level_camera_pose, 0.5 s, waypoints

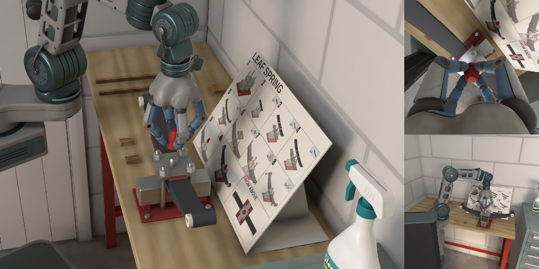R -25 740 1088, 2 100 -1, 30 -1 -96, 27, tips 0 -22 155, 22 0 156, 0 24 156, -24 0 156. Base. Camera 913, 3 56 83, 100 -5 0
R494685522502600499530499404027t500500500i500500500m500500500r500500500 B500500500

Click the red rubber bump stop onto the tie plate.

R494688519500600500528500404012t500517491i472500483m499469480r531500481
